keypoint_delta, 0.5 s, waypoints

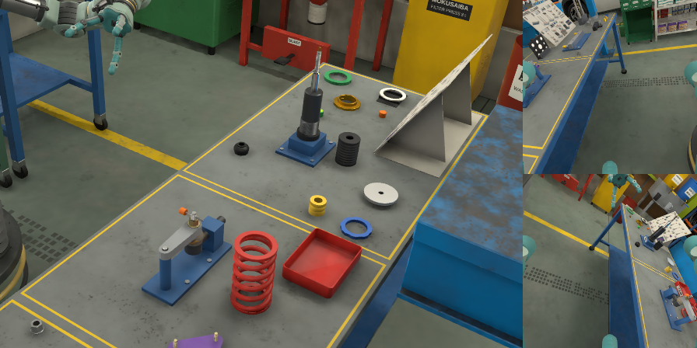R -756 678 1145, 66 28 69, 74 -11 -66, 142, tips 0 -82 147, 71 41 147, -71 41 147. L -363 739 1584, -26 28 -92, -95 -26 19, 142, tips 0 82 147, 71 -41 147, -71 -41 147. Base. Camera 995, 4 57 82, 100 -7 0

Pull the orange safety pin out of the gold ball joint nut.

R503501500499499500499500500 L503501499500501501500501501 B563505476
